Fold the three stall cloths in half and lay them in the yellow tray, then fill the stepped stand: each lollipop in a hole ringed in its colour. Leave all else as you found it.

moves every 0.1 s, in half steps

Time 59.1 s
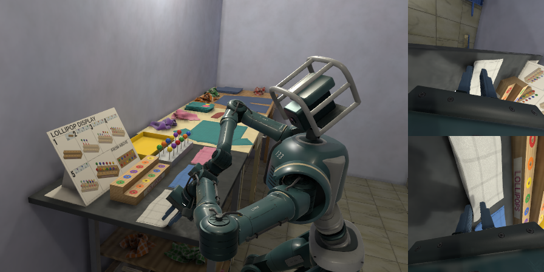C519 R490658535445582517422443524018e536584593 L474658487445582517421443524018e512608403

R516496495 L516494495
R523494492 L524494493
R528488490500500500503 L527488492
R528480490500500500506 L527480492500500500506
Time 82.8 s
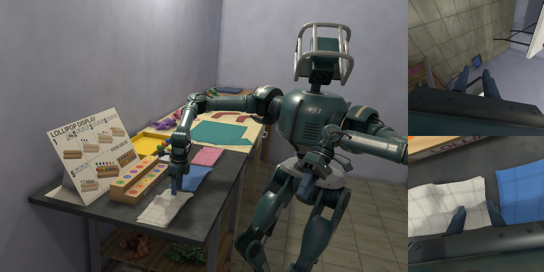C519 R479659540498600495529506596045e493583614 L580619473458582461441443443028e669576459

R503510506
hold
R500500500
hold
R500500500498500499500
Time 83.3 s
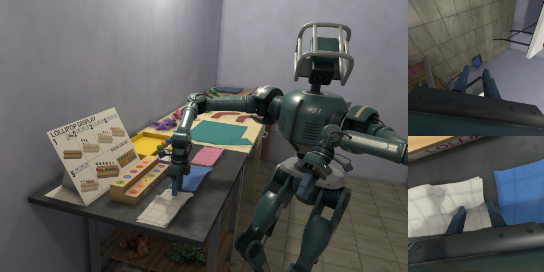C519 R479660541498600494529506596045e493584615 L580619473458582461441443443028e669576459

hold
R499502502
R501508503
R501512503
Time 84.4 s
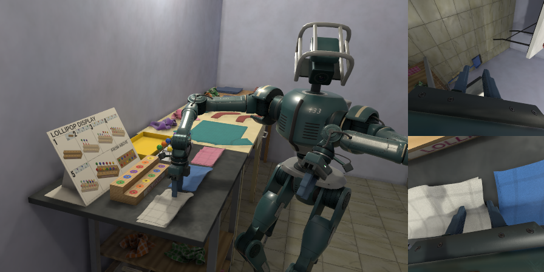C519 R479661541499600493529507596045e493585615 L580619473458582461441443443028e669576459

R500506500499500502496
R498506499
R498506495497500501496
hold
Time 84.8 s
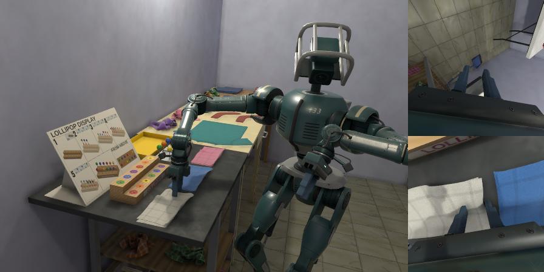C519 R479661541498600493529507596038e493585615 L580619473458582461441443443028e669576459

R498506495497500501496
R498504492
R498504492496500503496
R499506493
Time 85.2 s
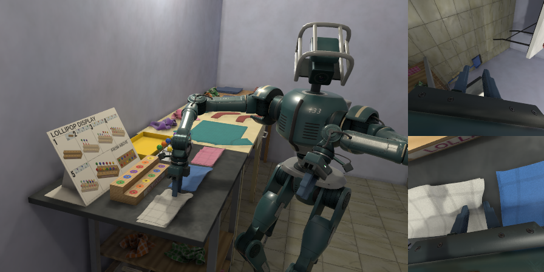C519 R479661540497600492529509595031e493585615 L580619473458582461441443443028e669576459

R498506495497500501496
R499504493496500500500
R498504492496500500497
R498506495497500501500
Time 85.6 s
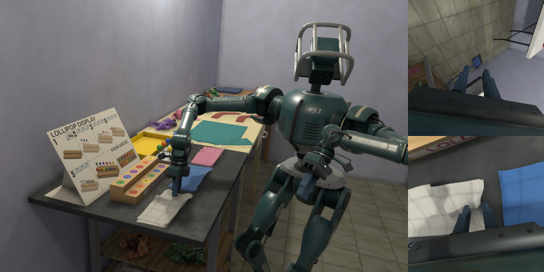C519 R479661539498599490529510595025e493585615 L580619473458582461441443443028e669576459

R498506495496500503496
R498504495
R499504493497500501496
R498506492
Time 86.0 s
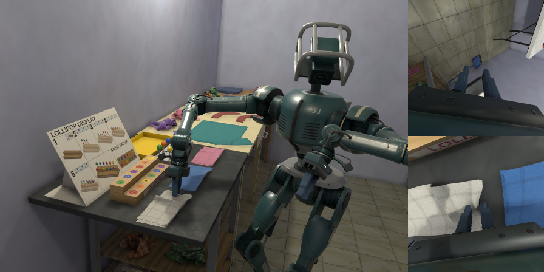C519 R478661539497599489529512595018e493585616 L580619473458582461441443443028e669576459

R498504492497500501496
hold
R498504495497500501497
R498504495496500503500
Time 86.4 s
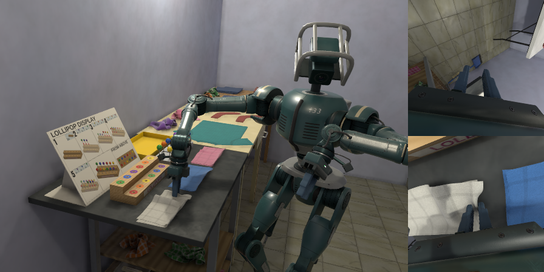C519 R478661538496599487528513595012e493585615 L580619473458582461441443443028e669576459

R498506492496500503494
R498506492497500501494
R498506492497500501500
R498504495497500501495
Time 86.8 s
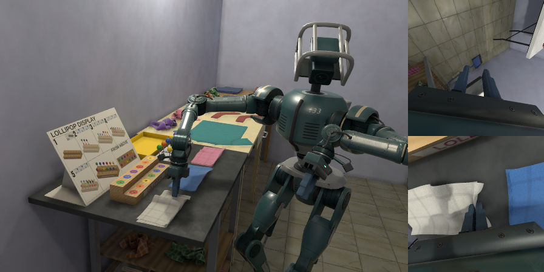C519 R478662537496599486528515595003e493585615 L580619473458582461441443443028e669576459

hold
hold
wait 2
R502504501500500500510
R503504504503500499500
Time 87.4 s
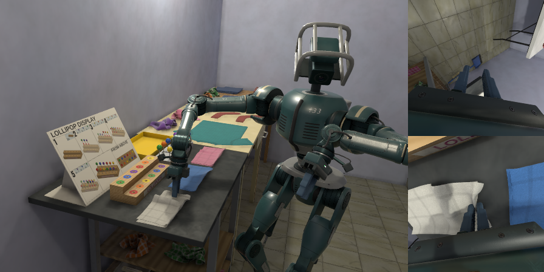C519 R478661536495599485528516595011e493586616 L580619473458582461441443443028e669576459

R502504505504500497510
R502504508504500497500
R504504509504500500505
R502506508504500500500
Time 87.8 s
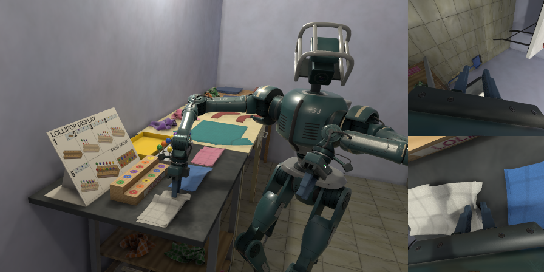C519 R478661537496599488528513595020e493585615 L580619473458582461441443443028e669576459

R502508508504500497505
R502508508504500497500
R503510511505500498505
R503510511
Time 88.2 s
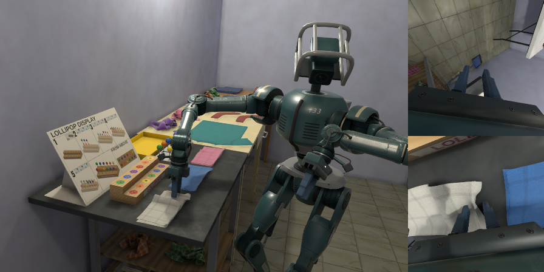C519 R478661538496599489528511595029e493585615 L580619473458582461441443443028e669576459

R504510514504500497505
R504510514505500498500
R504510514505500498506
R504510514505500498500
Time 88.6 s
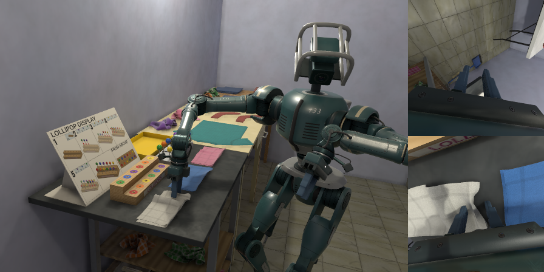C519 R479661539497600491528510595038e493585615 L580619473458582461441443443028e669576459

R504512514505500498506
R504512514
R504510514504500497500
hold
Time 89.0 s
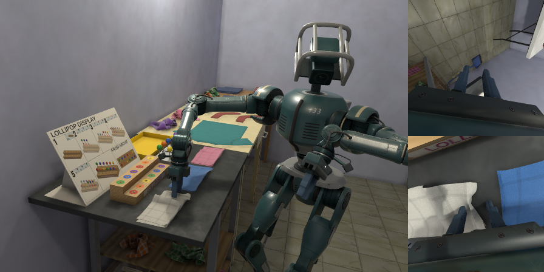C519 R479661540498600492528508596043e493585615 L580619473458582461441443443028e669576459

R502510508
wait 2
R501506507
R502502505
R500498500503500499500
R498494492503502499500
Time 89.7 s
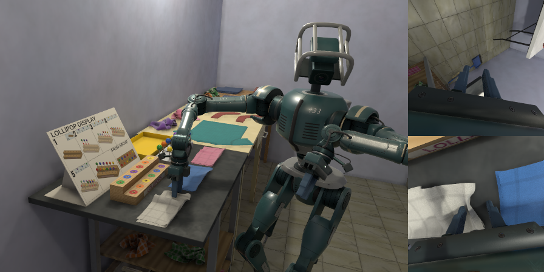C519 R479661540498600494528507596044e493585615 L580619473458582461441443443028e669576459

R495494484504502497500
R495498484504500497500
R496502486503500499500
R495504488
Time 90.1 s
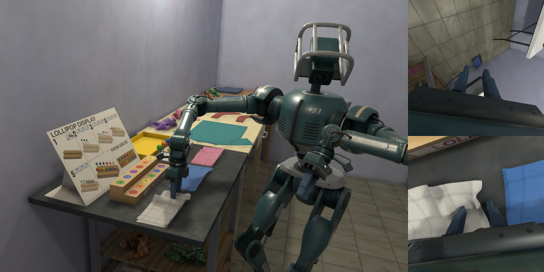C519 R478661537499600496529504596044e493585610 L580619473458582461441443443028e669576459

R496506491
R498506495
R499504497
hold
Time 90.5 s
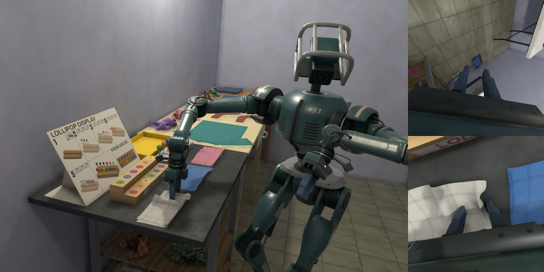C519 R477662536499600496529504596043e493586608 L580619473458582461441443443028e669576459

R500502500
hold
hold
R500508500
R500514500
R500516500
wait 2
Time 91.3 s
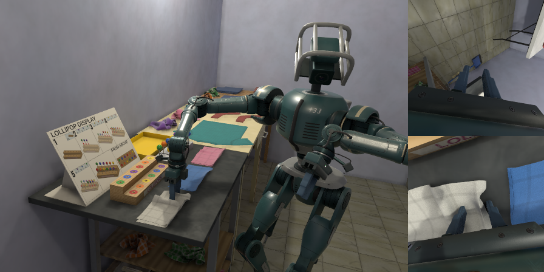C519 R477662536499600496529504596043e493586608 L580619473458582461441443443028e669576459

R500514500
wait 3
R500512500500500500497
R499512497
R499512497500500500494
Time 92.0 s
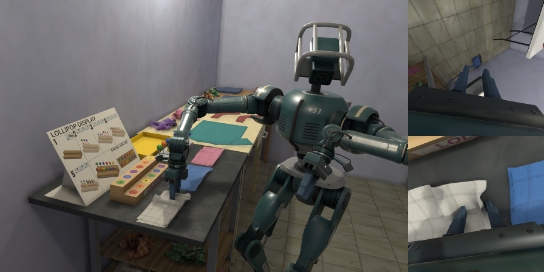C519 R477662535499600496529504595041e493586608 L580619473458582461441443443028e669576459

R499512497
R499512497501500498497
R499514497
R499514497500500500497
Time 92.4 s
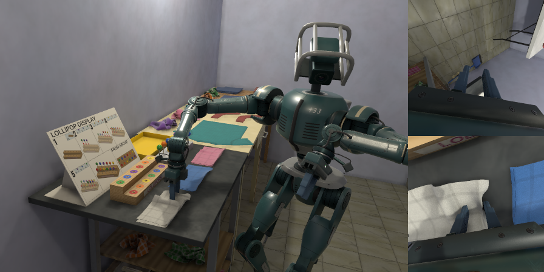C519 R477662535499600496530504595033e494586607 L580619473458582461441443443028e669576459

R499514497
R499512497500500500496
hold
R499514497500500500496
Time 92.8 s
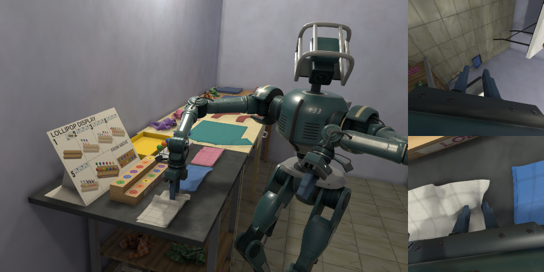C519 R477662534498600495530505595027e494586607 L580619473458582461441443443028e669576459

R498512495498500499500
R498512495498500499495
hold
R498514495499500502495
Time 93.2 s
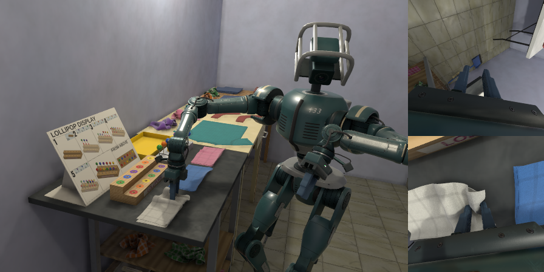C519 R477662533498600494529506595020e494586607 L580619473458582461441443443028e669576459

R498512495497500501500
R497512496498500499497
R497512496498500499500
R497512494495500502493
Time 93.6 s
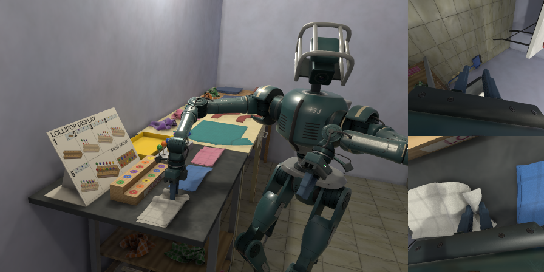C519 R477662533498600493529508595014e494586607 L580619473458582461441443443028e669576459

R496512491491500504493
R497512496492500502500
R497514496495500502500
hold
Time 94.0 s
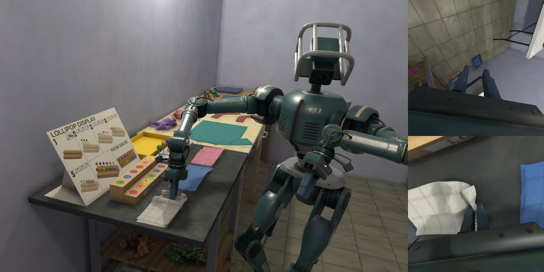C519 R476662532496599487529513595006e493587609 L580619473458582461441443443028e669576459

R496512498
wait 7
R497510496
R497508496
hold
R497506496
hold
R497504496
hold
R498504499500500500495
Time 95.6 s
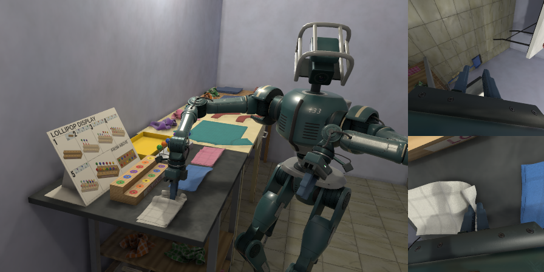C519 R476662531496599487529513595005e493587609 L580619473458582461441443443028e669576459

hold
hold
hold
hold
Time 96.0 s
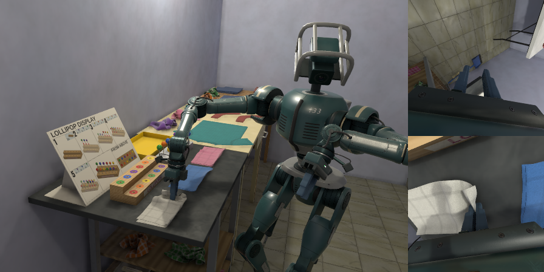C519 R476662531496599487529513595003e493587609 L580619473458582461441443443028e669576459

hold
R498496499
R497484496
R497470494503500499500
R498460492
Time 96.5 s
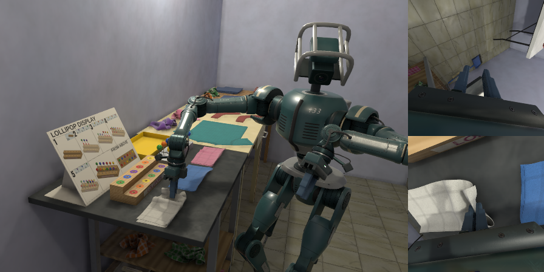C519 R476658531496599488529513595003e493585608 L580619473458582461441443443028e669576459

R497456489503500499500
R496456491
R498460492503500499500
R499466493504500497500
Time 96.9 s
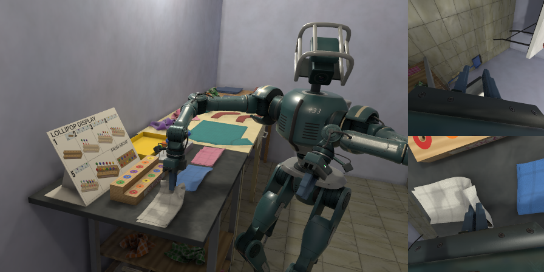C519 R475649529497599490529511595003e493581607 L580619473458582461441443443028e669576459

R498474495
R499484497
R499492497502500501500
hold
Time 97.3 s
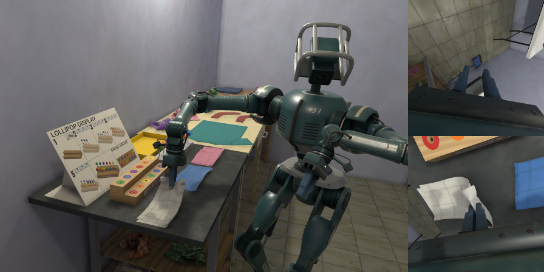C519 R475645528498600491529509595003e494580605 L580619473458582461441443443028e669576459

hold
hold
hold
R500486500
R498470499501500498500
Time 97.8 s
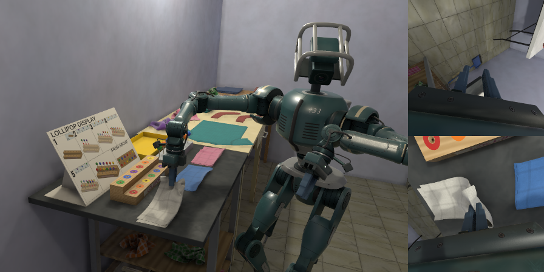C519 R475644528497600491529509595003e494579605 L580619473458582461441443443028e669576459

R498452499503500499500
R498440499505500498500
R499432497
R498434499504500497500
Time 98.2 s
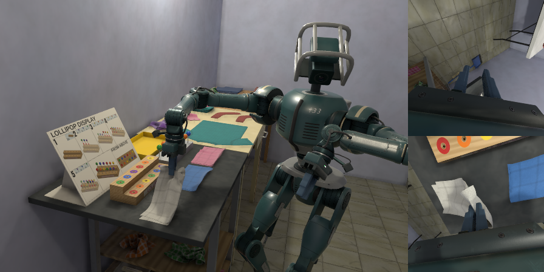C519 R474631527498600494529507595003e494574604 L580619473458582461441443443028e669576459

R497434501505500498500
R497434501
R500434504504498500500
R500436513
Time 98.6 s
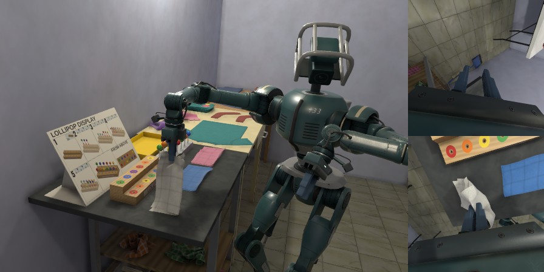C519 R474617528499600497529503596003e495568602 L580619473458582461441443443028e669576459

R499438522504500497500e504466509
R500440530504500497500
R502446538504500500500
R503454545
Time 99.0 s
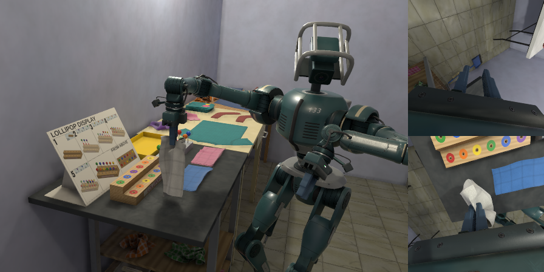C519 R474603534499600499529501596003e496561605 L580619473458582461441443443028e669576459

R504460552
R503466557502500501500
R503472561
R504476564
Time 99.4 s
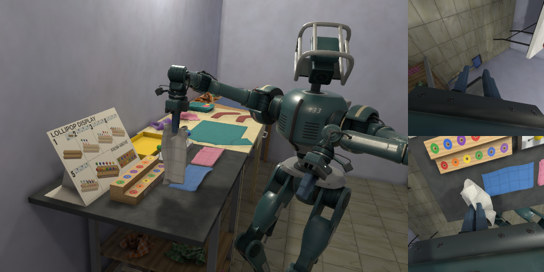C519 R475596546498600500529501596003e495559617 L580619473458582461441443443028e669576459

R504478564
R504480564502500501500
R505480562
R507480563502500501500
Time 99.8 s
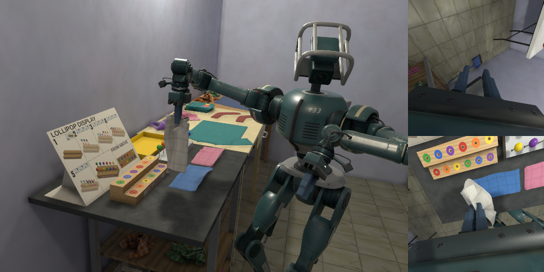C519 R476591560497600500529501596003e496559629 L580619473458582461441443443028e669576459

R506480565
R504478564502500501500e515494552
R504480564e519490553
R507480563
